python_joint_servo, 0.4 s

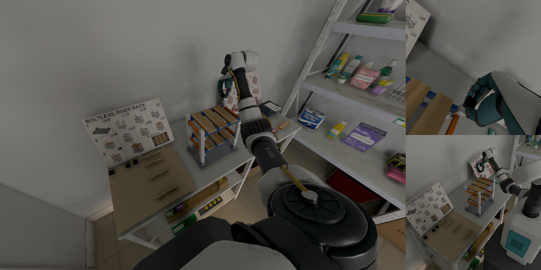R joints 56 37 68 35 -91 -12, 585 -514 331, 0 1 -100, 100 -1 0, 19, tips 14 29 124, 23 64 125, 6 63 125, -10 43 56, -22 42 51. Torso joints 457. Base. Camera 61 -49 712, 59 -37 -71, -53 -85 0
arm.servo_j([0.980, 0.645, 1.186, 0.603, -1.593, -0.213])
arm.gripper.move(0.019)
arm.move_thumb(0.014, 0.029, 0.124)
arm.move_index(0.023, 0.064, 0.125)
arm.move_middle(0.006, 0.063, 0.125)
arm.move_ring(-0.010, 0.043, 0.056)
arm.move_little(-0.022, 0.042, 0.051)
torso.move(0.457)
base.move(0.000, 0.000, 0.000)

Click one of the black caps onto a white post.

arm.servo_j([0.912, 0.673, 1.210, 0.642, -1.552, -0.209])
arm.gripper.move(0.005)
arm.move_thumb(0.016, 0.050, 0.117)
arm.move_index(0.022, 0.054, 0.122)
arm.move_middle(0.005, 0.052, 0.120)
arm.move_ring(-0.011, 0.042, 0.056)
arm.move_little(-0.021, 0.041, 0.051)
